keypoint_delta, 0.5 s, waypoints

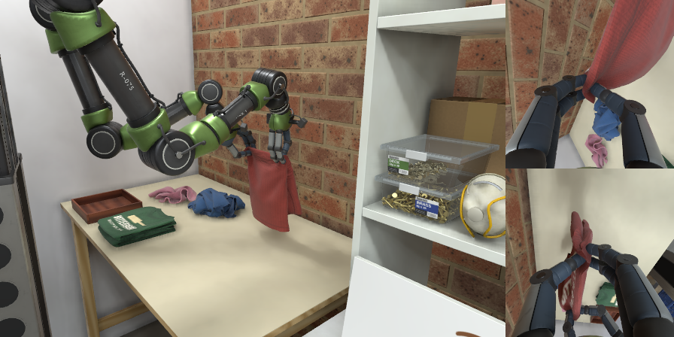R 82 275 1095, 0 100 -1, -54 -1 -84, 0, tips 0 -13 144, 12 3 146, -12 2 146. L -14 276 1210, 60 63 49, -31 75 -59, 1, tips 0 9 144, 12 -10 146, -12 -8 146. Base. Camera 587, 0 27 96, 100 0 0

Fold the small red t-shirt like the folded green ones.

R555535545501500501501501501t500529483i500476486m500476485 L555536546503494503500501497t500471482i500523487m500524487 B500500500
